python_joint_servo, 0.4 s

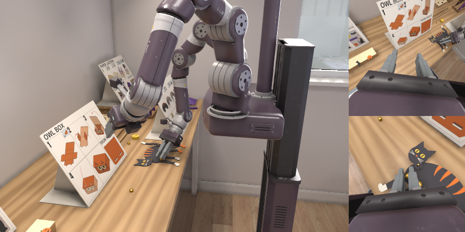R joints 20 49 78 62 107 49 -12, 349 -124 827, 37 63 -68, 87 -50 1, 14. L joints 53 10 36 108 -117 -56 -148, 370 327 1134, 54 -51 -67, -69 -72 0, 50. Torso joints 848. Base. Camera 52 1136 1478, 17 -93 -33, -98 -18 0
right.servo_j([0.355, 0.852, 1.360, 1.075, 1.871, 0.852, -0.201])
right.gripper.move(0.014)
left.servo_j([0.925, 0.180, 0.627, 1.885, -2.037, -0.971, -2.586])
left.gripper.move(0.050)
torso.move(0.848)
base.move(0.000, 0.000, 0.000)

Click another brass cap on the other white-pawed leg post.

right.servo_j([0.350, 0.876, 1.355, 1.057, 1.875, 0.845, -0.199])
right.gripper.move(0.000)
left.servo_j([0.923, 0.179, 0.625, 1.885, -2.037, -0.971, -2.584])
